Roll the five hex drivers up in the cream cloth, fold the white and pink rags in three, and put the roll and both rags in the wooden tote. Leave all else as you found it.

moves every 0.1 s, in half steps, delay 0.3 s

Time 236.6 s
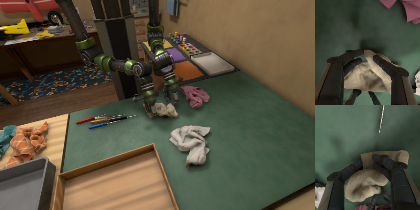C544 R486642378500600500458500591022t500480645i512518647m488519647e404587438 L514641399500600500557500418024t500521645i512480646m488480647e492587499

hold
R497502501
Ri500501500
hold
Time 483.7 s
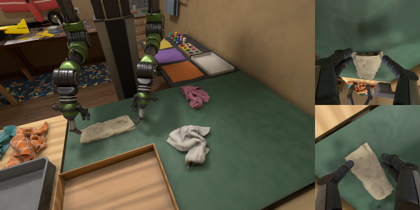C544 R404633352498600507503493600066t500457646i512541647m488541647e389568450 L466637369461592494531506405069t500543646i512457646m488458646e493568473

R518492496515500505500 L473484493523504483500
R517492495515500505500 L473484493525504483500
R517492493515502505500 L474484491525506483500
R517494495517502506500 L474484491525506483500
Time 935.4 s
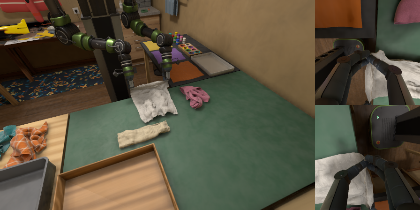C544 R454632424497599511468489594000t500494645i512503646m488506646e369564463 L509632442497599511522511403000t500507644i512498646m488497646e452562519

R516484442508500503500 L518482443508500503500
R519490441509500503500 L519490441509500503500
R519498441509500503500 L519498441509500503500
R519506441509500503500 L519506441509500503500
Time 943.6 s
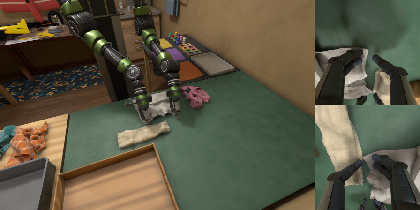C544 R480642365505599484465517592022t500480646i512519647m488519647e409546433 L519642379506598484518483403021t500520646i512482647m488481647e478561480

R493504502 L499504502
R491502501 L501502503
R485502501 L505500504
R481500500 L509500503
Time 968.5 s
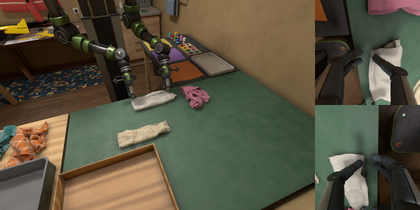C544 R455641413505599484465517592021t500480645i512519647m488519647e368564464 L509641430503599489518489402022t500520646i512481647m488481647e454562519

R496464501509500503500 L501466504508500503500
R494454492508500503500 L510456497506500502500
R493442478508500503500 L519442490
R492434468508500503500 L527434484
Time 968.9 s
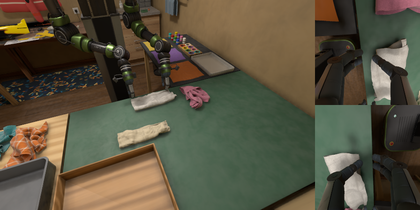C544 R455638416503600493465508593021t500480645i512519647m488519647e367564464 L508638433501600497518497402022t500520646i512481647m488481647e454562519

R492438468508500503500 L525438483
R493450472506500502500 L522450487
R495468483 L513468492
hold
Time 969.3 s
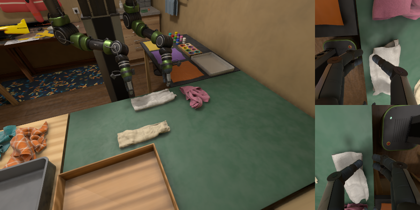C544 R454630413501600497465503594021t500480645i512519647m488519647e367564463 L511630432500600500518500402022t500520646i512481647m488481647e455562517

hold
hold
hold
L507494498
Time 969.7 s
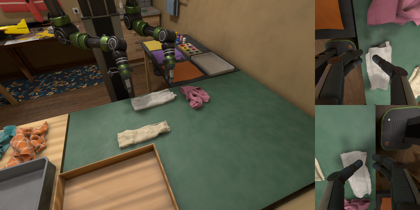C544 R453624409500600500465500594021t500480645i512519647m488519647e368564463 L514624430500600500518500402022t500520646i512481647m488481647e457563515

L516486497
L530476494
L539470491
L547466487
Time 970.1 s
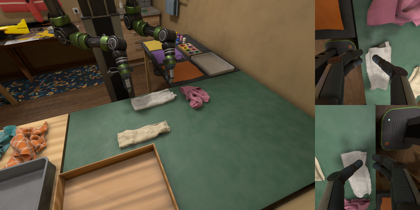C544 R453624409500600500465500594021t500480645i512519647m488519647e369564463 L514623430500600500518500402022t500520646i512481647m488481647e457563515

L552464486
L553466487
L556472486
L557480484
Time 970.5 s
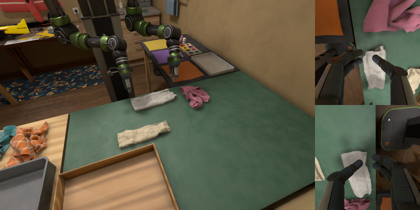C544 R453624409500600500465500594021t500480645i512519647m488519647e369564463 L521619428500600500518500402022t500520646i512481647m488481647e459564510

L559484483
L559488483
L561490483
L561490483
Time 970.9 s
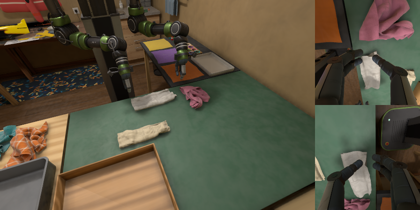C544 R453624409500600500465500594021t500480645i512519647m488519647e368564463 L530615425500600500518500402022t500520646i512481647m488481647e465564504

L559490483
L550492486
L538494488
L524494493
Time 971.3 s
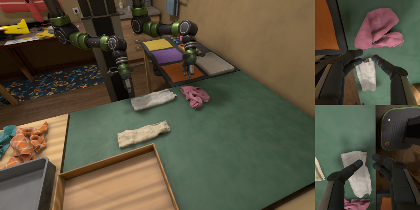C544 R453624409500600500465500594021t500480645i512519647m488519647e368564463 L541613422500600500518500402022t500520646i512481647m488481647e472564497

hold
hold
hold
L496500501503506499500t500502500i500498500m500498500
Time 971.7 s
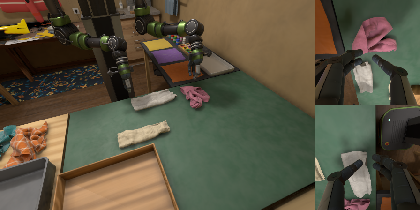C544 R453624409500600500465500594021t500480645i512519647m488519647e368564463 L547612420500600500518500402022t500520646i512481647m488481647e477564493

L492504499504514499500
L487508500507524498500
L484512498510532497500
L481512500512538496500
L481512500514540496500
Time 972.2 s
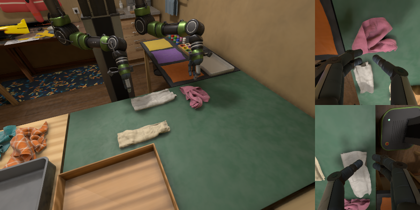C544 R453624409500600500465500594021t500480645i512519647m488519647e368564463 L547613420500600501516501401024t500521646i512480647m488480647e478563492

L479514499513542498500
L479514499513542498500
L480514497511540498500
L481512500512540496500
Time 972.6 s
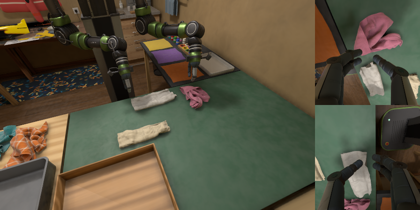C544 R453624409500600500465500594021t500480645i512519647m488519647e368564463 L545615420503600507496507400025t500522646i512480647m488479647e479563491

L481512500514540496500
L479512499514542496500
L479514499513540498500
L479514499511540498500
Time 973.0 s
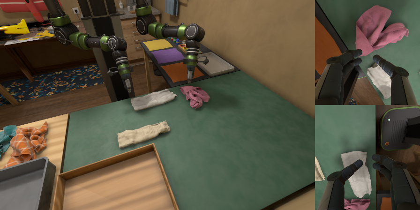C544 R453624409500600500465500594021t500480645i512519647m488519647e368564463 L542617420507599513473515405025t500522646i512480647m488479647e480563489

L481516500512540496500
L484516498513542494500
L485518499512544491500
L487518500510544489500
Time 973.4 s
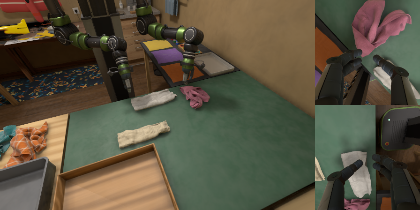C544 R453624409500600500465500594021t500480645i512519647m488519647e368564463 L539620419512597519453522415025t500522646i512480647m488479647e481562487

L487520502510546489500
L489520502510546489500
L489522502510546489500
L491522501508544488500
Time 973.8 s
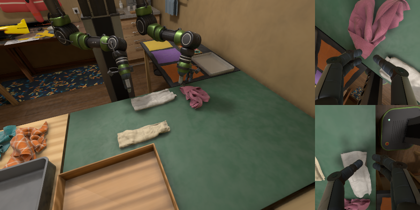C544 R453624409500600500465500594021t500480645i512519647m488519647e368564463 L537623419521595521435530431025t500522646i512480647m488479647e481562486

L493522502508538490500
L497524503505530491500
L502526505504518495500
L506528506
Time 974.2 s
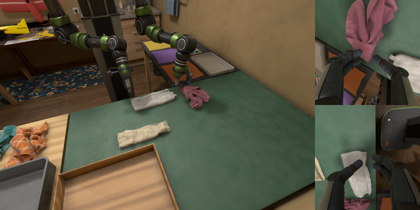C544 R453624409500600500465500594021t500480645i512519647m488519647e368564463 L536627419533592519421538452025t500522646i512480647m488479647e479562486

L509524505
L507520505
hold
L501504503
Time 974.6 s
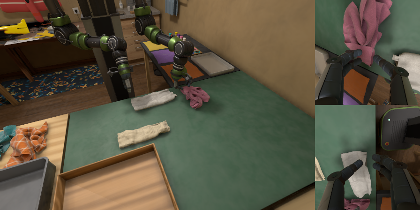C544 R453624409500600500465500594021t500480645i512519647m488519647e368564463 L536631420539591517417542463025t500522646i512480647m488479647e479563486

hold
hold
L499500502
L499504502
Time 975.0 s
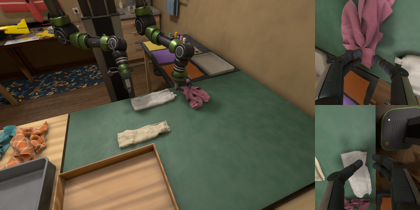C544 R453624409500600500465500594021t500480645i512519647m488519647e368564463 L537634420539591517417542464025t500522646i512480647m488479647e479562485

L499510502
L501512503
L501514503
L501514503
L503514503
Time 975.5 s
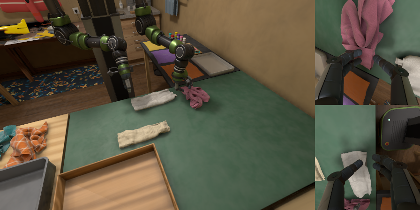C544 R453624409500600500465500594021t500480645i512519647m488519647e368564463 L537635420539591517417542464025t500522646i512480647m488479647e479562485

L503512503
L505510504
L505506504
L505504504
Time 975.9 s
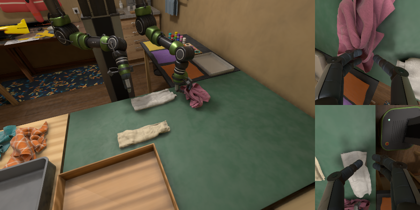C544 R453624409500600500465500594021t500480645i512519647m488519647e368564463 L538638421539591517417542464025t500522646i512480647m488479647e480562485

L503502503
hold
hold
hold
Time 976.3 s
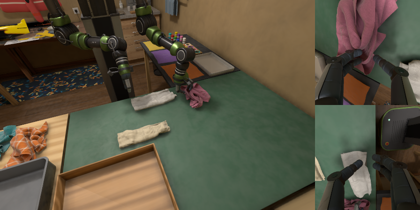C544 R453624409500600500465500594021t500480645i512519647m488519647e368564463 L539639421539591517417542463025t500522646i512480647m488479647e480562485

L499492502
L499486502
L499478504
L499472504
L499466502
L499466502
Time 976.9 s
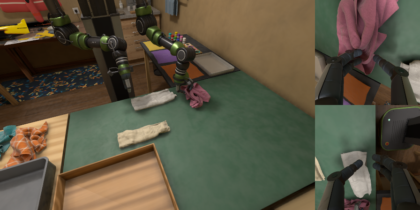C544 R453624409500600500465500594021t500480645i512519647m488519647e368564463 L540638421539591517417542464025t500522646i512480647m488479647e481562485

L499470502
L499476502
hold
hold
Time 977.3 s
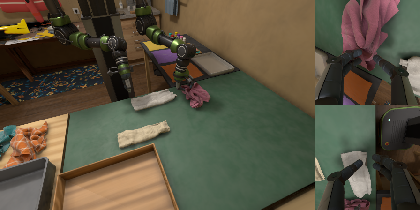C544 R453624409500600500465500594021t500480645i512519647m488519647e368564463 L540634421539591517417542463025t500522646i512480647m488479647e480562485

hold
hold
L503498503501496498500t500504500i500496500m500496500
L509500505501490498500t500508500i500491500m500492500
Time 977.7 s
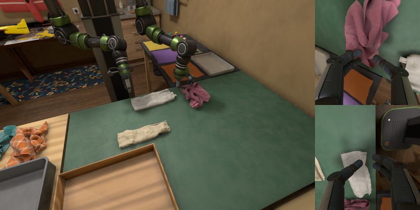C544 R453624409500600500465500594021t500480645i512519647m488519647e368564463 L540631421539591517417542463025t500522646i512480647m488479647e480562486

L516502508501480496500i500492500
L521502512504472495500
L525504513505468493500
L527504514505468493500
L525504513505468493500
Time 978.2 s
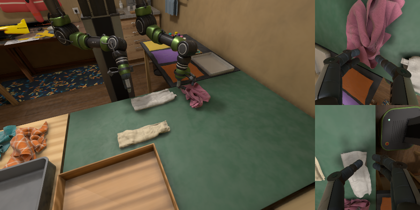C544 R453624409500600500465500594021t500480645i512519647m488519647e368564463 L541631422539590519419543460038t500528646i512473647m488473647e480562485

L526504511505468493500
L521506512504472495500
L518508510502478494500
L510510508501486496500
